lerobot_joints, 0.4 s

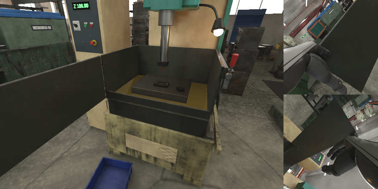R joints 41 -14 -95 88 -71 -101 -15, 410 95 909, 76 -63 18, 63 77 5, 29, tips 15 25 125, 21 69 126, 4 69 125. L joints 131 59 -114 101 -126 65 -109, 640 378 1044, 28 12 -95, -90 -32 -31, 96, tips 15 12 123, 21 -106 124, 5 -106 126. Torso joints 221. Head -22 27. Camera 190 -34 1304, 83 -33 -45, -37 -93 0
{"right_j1.pos": 41.5, "right_j2.pos": -14.3, "right_j3.pos": -95.2, "right_j4.pos": 88.2, "right_j5.pos": -70.6, "right_j6.pos": -101.3, "right_j7.pos": -14.5, "right_grip.pos": 30, "right_thumb_x.pos": 15.3, "right_thumb_y.pos": 25.1, "right_thumb_z.pos": 124.7, "right_index_x.pos": 21.1, "right_index_y.pos": 68.9, "right_index_z.pos": 125.6, "right_middle_x.pos": 4.3, "right_middle_y.pos": 68.9, "right_middle_z.pos": 125.0, "left_j1.pos": 131.3, "left_j2.pos": 59.5, "left_j3.pos": -113.9, "left_j4.pos": 101.4, "left_j5.pos": -126.5, "left_j6.pos": 65.1, "left_j7.pos": -109.4, "left_grip.pos": 100, "left_thumb_x.pos": 15.1, "left_thumb_y.pos": 12.1, "left_thumb_z.pos": 123.1, "left_index_x.pos": 21.2, "left_index_y.pos": -105.6, "left_index_z.pos": 124.2, "left_middle_x.pos": 4.7, "left_middle_y.pos": -106.1, "left_middle_z.pos": 125.5, "t1.pos": 221.0, "pan.pos": -22.0, "tilt.pos": 26.9}

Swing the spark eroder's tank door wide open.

{"right_j1.pos": 41.4, "right_j2.pos": -14.3, "right_j3.pos": -95.2, "right_j4.pos": 88.2, "right_j5.pos": -70.6, "right_j6.pos": -101.3, "right_j7.pos": -14.5, "right_grip.pos": 29, "right_thumb_x.pos": 14.8, "right_thumb_y.pos": 24.8, "right_thumb_z.pos": 124.0, "right_index_x.pos": 21.0, "right_index_y.pos": 68.7, "right_index_z.pos": 125.5, "right_middle_x.pos": 4.3, "right_middle_y.pos": 68.9, "right_middle_z.pos": 125.0, "left_j1.pos": 125.7, "left_j2.pos": 53.7, "left_j3.pos": -113.9, "left_j4.pos": 76.4, "left_j5.pos": -120.7, "left_j6.pos": 50.3, "left_j7.pos": -122.5, "left_grip.pos": 100, "left_thumb_x.pos": 15.1, "left_thumb_y.pos": 11.9, "left_thumb_z.pos": 123.1, "left_index_x.pos": 21.2, "left_index_y.pos": -105.6, "left_index_z.pos": 124.3, "left_middle_x.pos": 3.7, "left_middle_y.pos": -106.1, "left_middle_z.pos": 125.5, "t1.pos": 221.0, "pan.pos": -22.0, "tilt.pos": 26.9}
